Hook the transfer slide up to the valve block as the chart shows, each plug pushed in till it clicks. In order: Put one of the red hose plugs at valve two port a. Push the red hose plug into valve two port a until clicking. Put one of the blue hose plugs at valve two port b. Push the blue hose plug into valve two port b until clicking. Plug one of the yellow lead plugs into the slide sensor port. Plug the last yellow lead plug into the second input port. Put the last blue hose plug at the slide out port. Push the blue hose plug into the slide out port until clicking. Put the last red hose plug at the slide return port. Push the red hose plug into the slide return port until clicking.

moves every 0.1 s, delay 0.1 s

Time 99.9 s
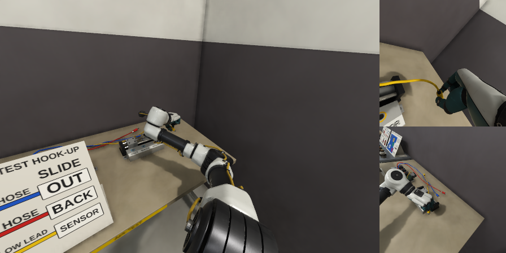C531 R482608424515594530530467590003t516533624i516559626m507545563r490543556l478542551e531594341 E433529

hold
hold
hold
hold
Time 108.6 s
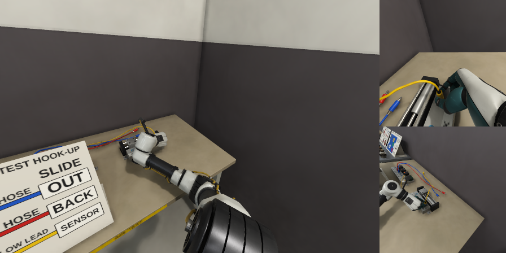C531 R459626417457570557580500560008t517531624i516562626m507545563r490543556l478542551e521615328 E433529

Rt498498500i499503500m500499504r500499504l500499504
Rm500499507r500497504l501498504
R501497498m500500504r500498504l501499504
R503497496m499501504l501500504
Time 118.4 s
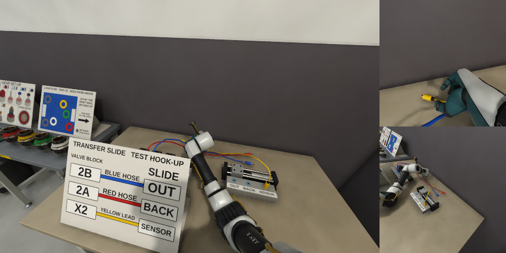C532 R507629420444570543561500579016t515525624i515569625m506544574r490540566l479539560e538621304 E469528

R483512513
R483513511
R486512508
R490510505
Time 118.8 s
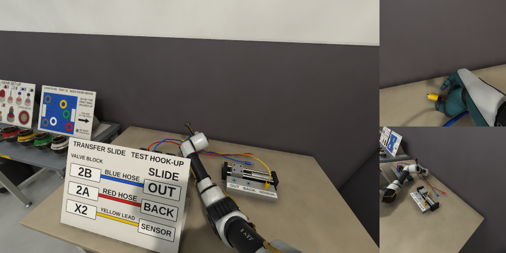C532 R501634425444570543561500579016t515525624i515569625m506544574r490540566l479539560e532618307 E469528

R493508503500500500500
R495506501
hold
hold
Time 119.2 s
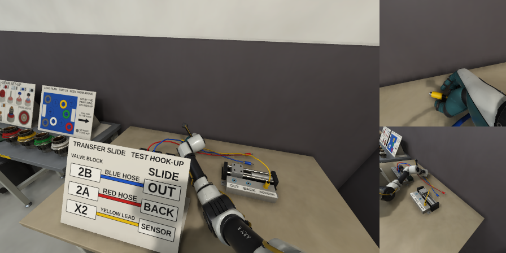C532 R499637427444570543561500579016t516525624i515568625m506544574r490540566l479539560e528617308 E469528

hold
Rt499504500i500495500
hold
Ri500495500
Rt499504500i500494500
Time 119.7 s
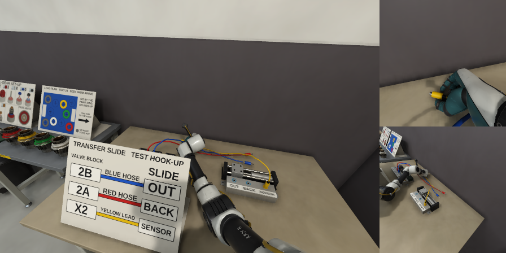C532 R499637427444570543561500579011t516528624i516565626m506544574r490540566l479539560e528617308 E469528

Ri500494500
Rt499504500i500494500
Rt499504500i500493500
Rt499504500
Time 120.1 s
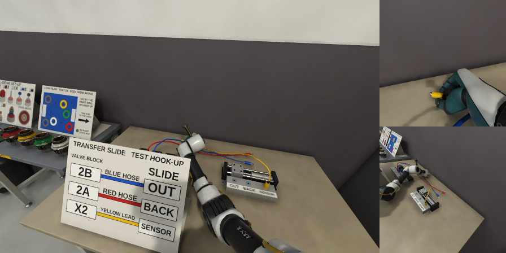C532 R499637427444570543561500579005t516531625i516559627m506544574r490540566l479539560e528617308 E469528

R500502498t500507498i501490497r500500499l500500499
Rt501515494i503483492m500500497r500500497l500500497
R499501498t502523491i505477489l501500497
R500495498i504479490m500500497r500500497
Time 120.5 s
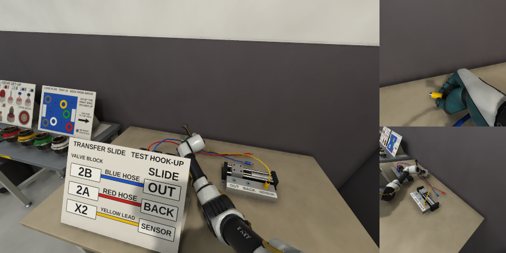C532 R499637427444570543561500579004t516531624i516557625m506544572r490540564l479539558e528617308 E469528

R500489498i504478491m500500497r500500497l501501498
R500480498t501520493i503482492m500500497l500500498
R500475498t501513497i502488496m500500497r500500497l500500498
R500481498t501510497i502490496m500500497l500500498
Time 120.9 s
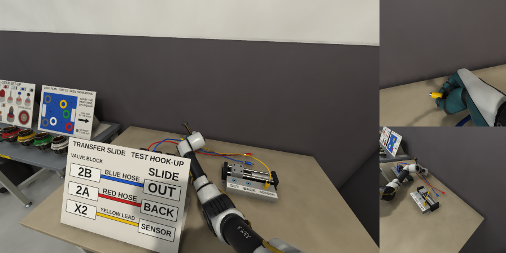C532 R499632426444570543561500579004t515532624i516557626m506544568r490540561l479540555e528616308 E469528

Rm500500497r500501497l500501498
Rm500500497l500501498
Rm500500497r500501498l500501498
hold
Ri501490497m500501498r499501498l500501499
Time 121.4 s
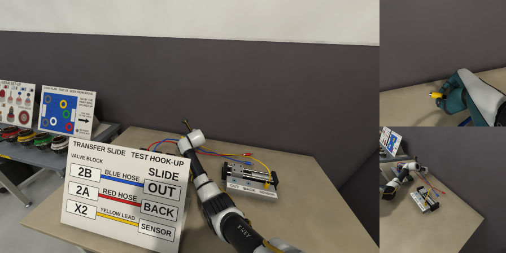C532 R499630426444571543561500579004t515532624i516557625m506544564r490541557l479541552e528616309 E469528

hold
R500495499
R500488499e500489501
R500478499e500478500
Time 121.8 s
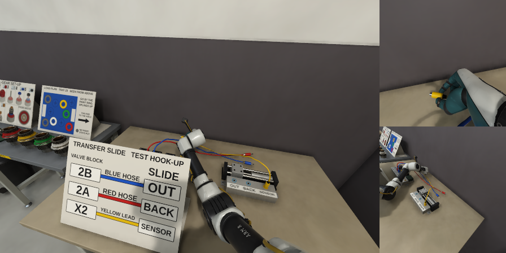C532 R499630426444571543561500579005t515532624i516558626m506545563r490542556l478542551e528616309 E469528

R500469499e500470500
R500469498e499470500
R500473498500500500500e499472500
R499477499e499473500
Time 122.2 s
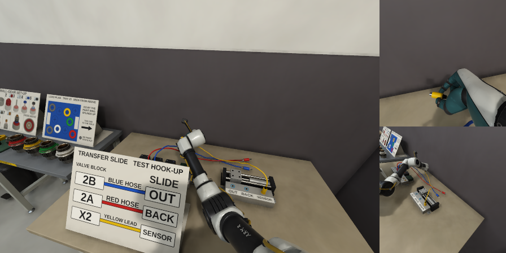C531 R497628429444570543561500579005t515532624i516558626m506545563r490542556l478542551e526616312 E469528

R499478499e500473499
R500478499e500473499
R500480498e500474499
R500486498e500477499
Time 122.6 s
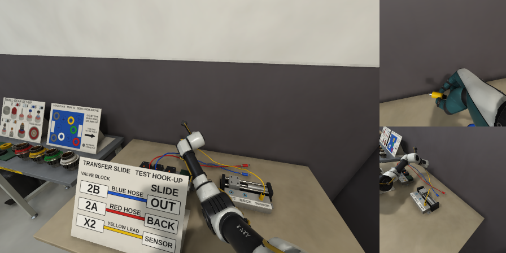C529 R495629432443570543561500579005t515532624i516558626m506545563r490542556l478542551e524614314 E469528

hold
hold
Rt502510497r500501500
hold
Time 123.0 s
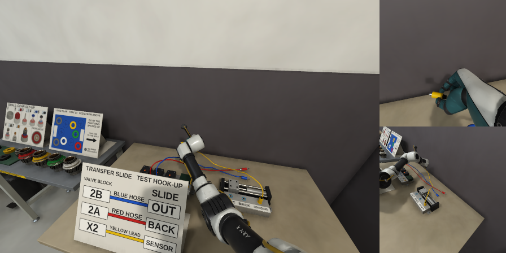C529 R495632432443570543561500579005t515532624i516558626m506545563r490542556l478542551e524614314 E469528

hold
hold
hold
hold
hold
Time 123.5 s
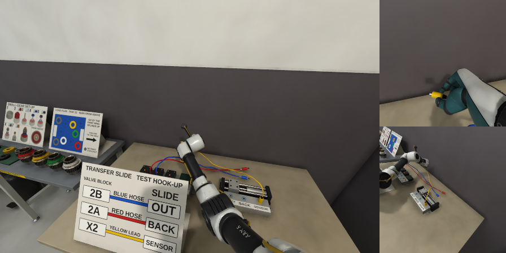C529 R495632432443570543561500579004t516532624i516558626m506545563r490543556l478542551e524614314 E469528

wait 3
R502496495502496497500
R505494491504491493500t502514496i503485495
R507493488505488490500t502515496i503484494
R507492487506486489500
R506493485507485488500t502516495
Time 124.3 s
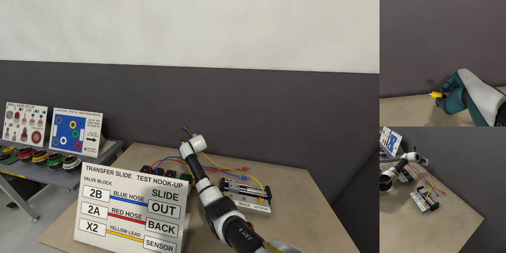C529 R497630429445574540551491586004t516532624i517557626m506545563r490543556l478542551e529617311 E469528

R506492484508484487500
R505492483508485487500
R505491483507485488500
R504492483507485488500
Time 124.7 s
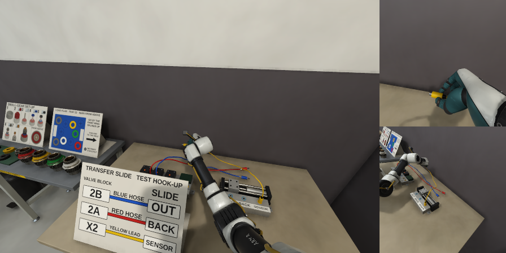C529 R499629424450578537532476592004t516532624i517557626m506545563r490543556l478542551e535621309 E469528

R503492483508484488500
R502493482508485488500
R502493481508485488500
R502494481508485487500
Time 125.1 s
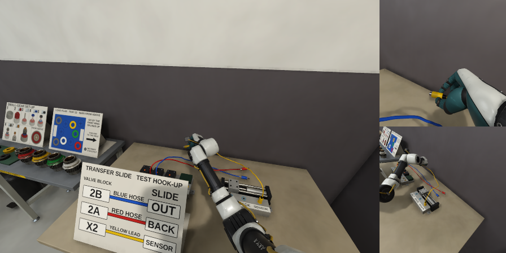C529 R501626417457583536505463593004t516532624i517557626m506545563r490543556l478542551e544624304 E469528

R502494481509485487500
R501495481509485487500
R500496481508485488500
R500497481508485488500
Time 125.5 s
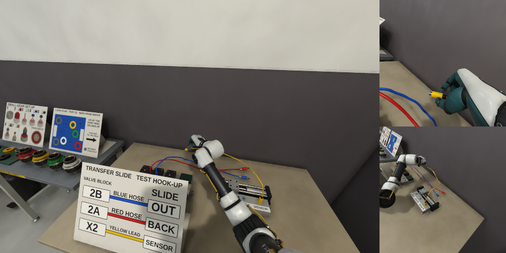C529 R502625410465586538479453586004t516532624i517557626m506545563r490543556l478542551e552625301 E469528

R500497481508485487500
R500498481508485487500
R500499481508485487500
R499501481508486488500t502517494i502483493
